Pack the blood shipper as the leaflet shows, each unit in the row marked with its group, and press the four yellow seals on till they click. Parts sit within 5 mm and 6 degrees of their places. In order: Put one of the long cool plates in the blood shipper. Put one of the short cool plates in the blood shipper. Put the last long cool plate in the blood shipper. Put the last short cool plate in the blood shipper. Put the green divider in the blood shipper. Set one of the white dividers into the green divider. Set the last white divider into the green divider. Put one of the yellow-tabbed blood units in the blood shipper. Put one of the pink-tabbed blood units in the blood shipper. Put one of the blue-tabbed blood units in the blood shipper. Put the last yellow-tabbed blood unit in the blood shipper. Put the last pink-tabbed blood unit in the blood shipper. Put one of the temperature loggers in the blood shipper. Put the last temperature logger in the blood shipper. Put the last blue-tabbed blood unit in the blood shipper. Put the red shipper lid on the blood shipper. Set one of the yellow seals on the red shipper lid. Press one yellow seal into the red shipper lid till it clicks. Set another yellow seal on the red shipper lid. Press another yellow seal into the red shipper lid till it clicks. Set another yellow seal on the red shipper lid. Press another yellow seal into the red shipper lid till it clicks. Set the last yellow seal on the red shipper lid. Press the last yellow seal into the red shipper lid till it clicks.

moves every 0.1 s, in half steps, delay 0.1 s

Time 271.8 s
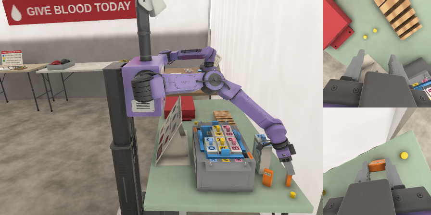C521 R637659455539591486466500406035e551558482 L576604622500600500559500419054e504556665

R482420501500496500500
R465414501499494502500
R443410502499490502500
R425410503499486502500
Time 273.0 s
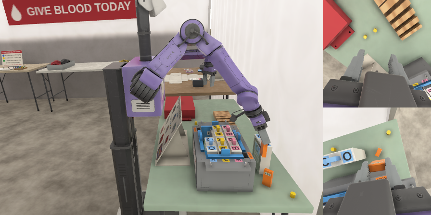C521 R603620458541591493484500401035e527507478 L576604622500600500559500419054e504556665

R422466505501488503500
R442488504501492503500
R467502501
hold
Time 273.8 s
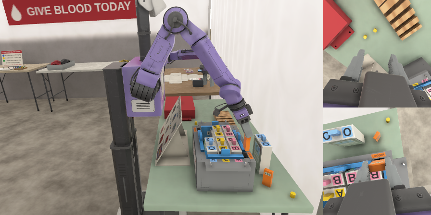C521 R587613459540591497493500400035e514497473 L576604622500600500559500419054e504556665

R501538498503500497500
R500548500
R501546498
R500542500
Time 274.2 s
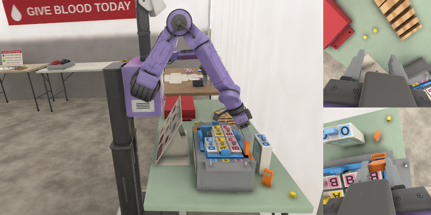C521 R587619459541591498493501400035e517499468 L576604622500600500559500419054e504556665

R498544499
R499552502
R500560500
R500556500
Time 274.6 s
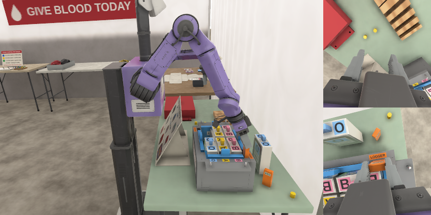C521 R587627459541591498493501400035e522503463 L576604622500600500559500419054e504556665

R501542498
R500524500
hold
hold
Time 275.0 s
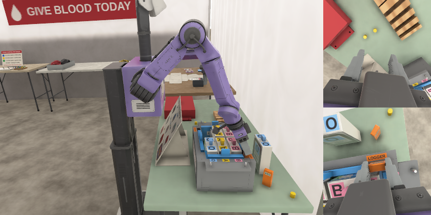C521 R587634459542591498492501400035e527508458 L576604622500600500559500419054e504556665

R497504501500500500500
R500504500
hold
R500504500500500500523
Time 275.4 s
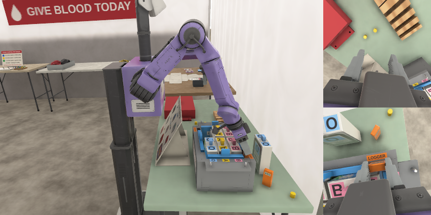C521 R587634459542591498492501400035e527509458 L576604622500600500559500419054e504556665

hold
hold
hold
R500494500
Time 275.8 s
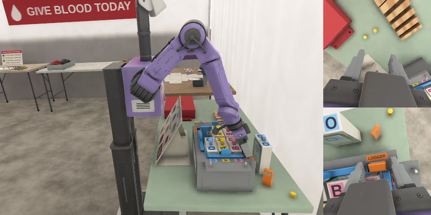C521 R587635459542591498492501400058e527509457 L576604622500600500559500419054e504556665

R498472499
R500448500499498502500
R511434500500494504500
R522440500499486508500
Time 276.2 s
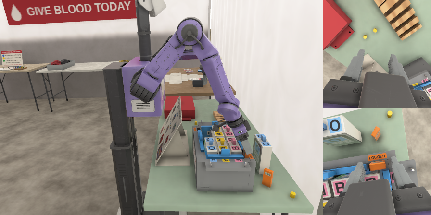C521 R587629459542591498493501400058e525506460 L576604622500600500559500419054e504556665

R537468500499476513500
R548498498499466517500
R554524496498460521500
R554538496495458522500
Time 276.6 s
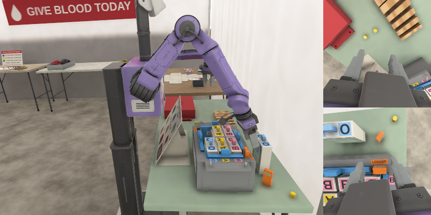C521 R595625459533594505511501401058e526506466 L576604622500600500559500419054e504556665

R549544497493456521500
R547546496494458519500
R545546495492458518500
R544548494492458518500
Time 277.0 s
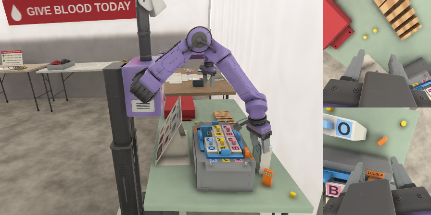C521 R603633458519598508536501407058e537517465 L576604622500600500559500419054e504556665

R541552495490458518500
R537554494489458517500
R533558494487458516500
R528560496487460516500
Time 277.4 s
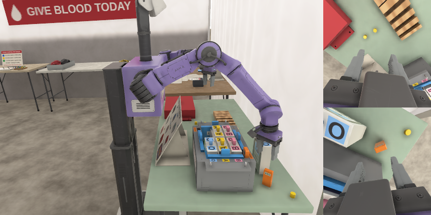C521 R609641457507600506556500417058e543528466 L576604622500600500559500419054e504556665

R519564497489470511500
R510562498493480506500
R504544500
hold
